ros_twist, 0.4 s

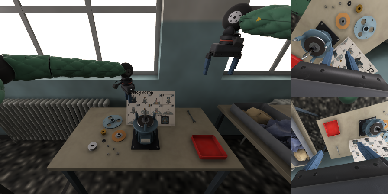R 663 -345 541, 0 0 -100, 0 100 0, 110. L 792 116 302, 1 1 -100, 85 53 1, 38. Base. Head 0 30. Camera 154 -2 704, 86 0 -51, 0 -100 0

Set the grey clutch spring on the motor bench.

right_twist: {linear: {x: 0.000, y: -0.001, z: 0.000}, angular: {x: 0.00, y: 0.00, z: 0.00}}
right_gripper: {position: 0.110}
left_twist: {linear: {x: -0.137, y: -0.226, z: 0.034}, angular: {x: 0.00, y: 0.00, z: -0.37}}
left_gripper: {position: 0.038}
cmd_vel: {linear: {x: 0.000, y: 0.000}, angular: {z: 0.000}}
head: {pan: 0.00, tilt: 0.00}
